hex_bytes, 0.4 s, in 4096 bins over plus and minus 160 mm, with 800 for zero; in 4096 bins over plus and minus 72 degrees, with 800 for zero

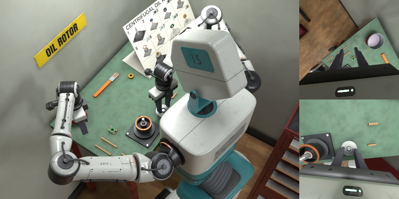R 11 1382 909, 0 100 0, 76 0 66, 39. L -325 1271 748, 0 100 0, -44 0 90, 44. Base. Camera 2276, -3 82 57, 100 4 0

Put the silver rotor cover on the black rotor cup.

802801889800800800B22800800800800800800A7B800800800
